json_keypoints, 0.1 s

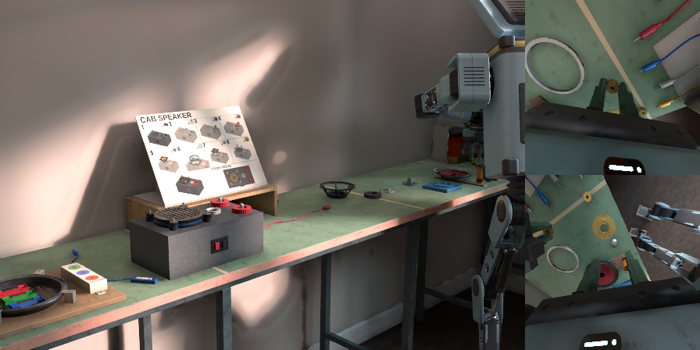R 337 27 185, 0 1 -100, -88 -47 0, 44. L 515 48 64, 0 0 -100, -1 -100 0, 22. Base. Camera -2168 881 576, 98 3 -22, 3 -100 0
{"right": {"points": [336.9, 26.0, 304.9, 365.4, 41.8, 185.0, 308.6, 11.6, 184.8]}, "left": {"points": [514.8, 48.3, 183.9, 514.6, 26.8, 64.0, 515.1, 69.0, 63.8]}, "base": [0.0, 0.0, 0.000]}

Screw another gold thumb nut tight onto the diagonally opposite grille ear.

{"right": {"points": [356.5, 7.7, 281.9, 386.1, 21.1, 162.0, 327.1, -4.5, 161.8]}, "left": {"points": [523.5, 57.4, 195.9, 527.0, 48.7, 75.8, 520.0, 67.4, 75.9]}, "base": [-0.1, 0.1, 0.000]}
